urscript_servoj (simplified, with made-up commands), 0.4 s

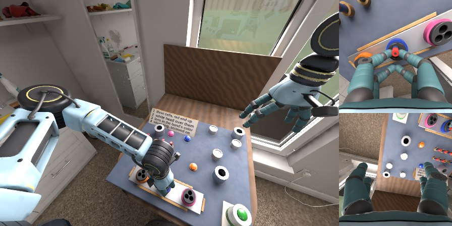R joints -21 131 40 110 129 -87 -49, 405 -249 336, 0 0 -100, 0 100 0, 112, tips 19 -66 131, 19 66 131, -19 66 131, -19 -66 131. L joints 96 29 -112 133 -100 73 -23, 276 60 77, 0 1 -100, -63 -78 0, 8, tips 19 12 130, 19 -12 130, -19 -6 128, -19 6 128. Torso joints 712. Base. Camera 135 10 597, 72 9 -69, 13 -99 0
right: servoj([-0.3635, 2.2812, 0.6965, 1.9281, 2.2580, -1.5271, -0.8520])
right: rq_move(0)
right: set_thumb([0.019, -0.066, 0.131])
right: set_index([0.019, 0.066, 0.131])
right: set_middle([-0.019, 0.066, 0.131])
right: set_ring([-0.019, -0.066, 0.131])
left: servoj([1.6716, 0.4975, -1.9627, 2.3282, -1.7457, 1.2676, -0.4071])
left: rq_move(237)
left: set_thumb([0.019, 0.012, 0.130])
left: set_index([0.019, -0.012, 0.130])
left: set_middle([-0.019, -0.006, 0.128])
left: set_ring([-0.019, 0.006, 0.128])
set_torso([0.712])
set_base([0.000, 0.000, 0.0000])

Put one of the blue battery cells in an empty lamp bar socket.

right: servoj([-0.3650, 2.2819, 0.6964, 1.9258, 2.2580, -1.5273, -0.8536])
left: servoj([1.6556, 0.4922, -1.9787, 2.3212, -1.7736, 1.2567, -0.4015])
left: rq_move(255)
left: set_thumb([0.018, 0.007, 0.128])
left: set_index([0.019, -0.005, 0.127])
left: set_middle([-0.019, -0.002, 0.126])
left: set_ring([-0.019, 0.002, 0.126])
set_base([0.000, 0.000, -0.0001])
